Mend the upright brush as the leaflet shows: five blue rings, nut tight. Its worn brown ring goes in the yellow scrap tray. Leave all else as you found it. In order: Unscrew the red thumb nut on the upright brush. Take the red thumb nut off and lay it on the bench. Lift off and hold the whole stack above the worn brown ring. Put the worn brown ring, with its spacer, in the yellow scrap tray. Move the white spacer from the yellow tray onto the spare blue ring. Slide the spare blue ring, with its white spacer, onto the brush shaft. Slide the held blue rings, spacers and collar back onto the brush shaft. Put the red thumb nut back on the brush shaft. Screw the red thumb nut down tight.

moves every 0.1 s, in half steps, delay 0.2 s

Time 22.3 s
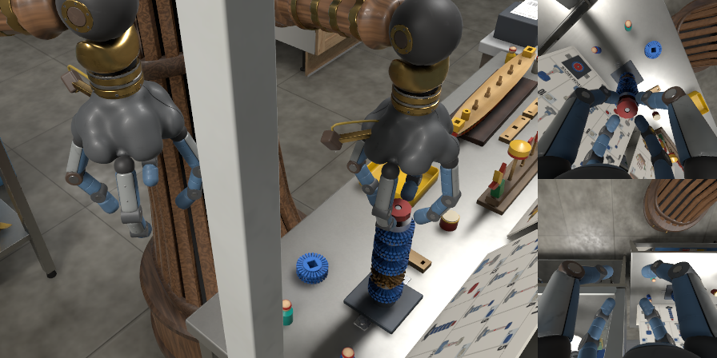C542 R452632387500600500600500505076t500452679i547500679m500547679r453500679e358572430 L541650399501600500422501562048t500534679i534500679m500467679r467500678e489593489

L501498503500602500500
L501498503499602502500
L502500505499602502500
L503500503500602500500e530510502
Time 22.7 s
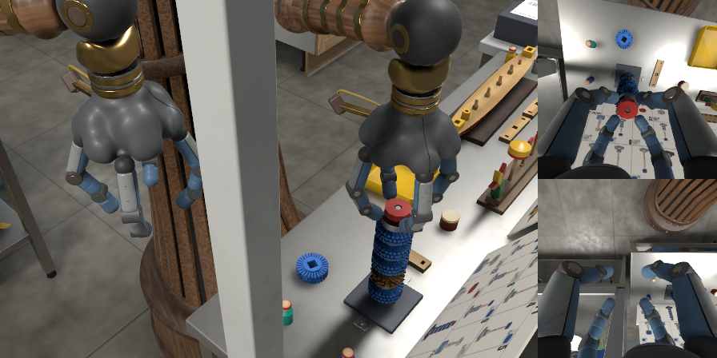C542 R453632387500600500600500505076t500452679i547500679m500547679r453500679e358572430 L541650399501600500491500600048t500534679i534500679m500467679r467500678e497598492

L501498503500602500500
L501498503500598500500
L501498503500564500500
L500500504499522502500
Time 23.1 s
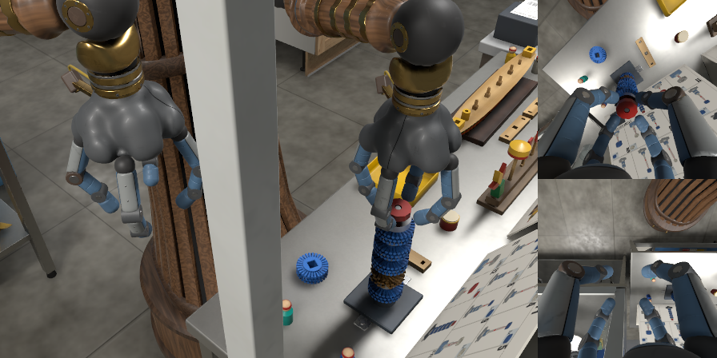C542 R453632387500600500600500505076t500452679i547500679m500547679r453500679e358573430 L541650399500600500571500570048t500534679i534500679m500467679r467500678e506602495

hold
L501498503
hold
hold
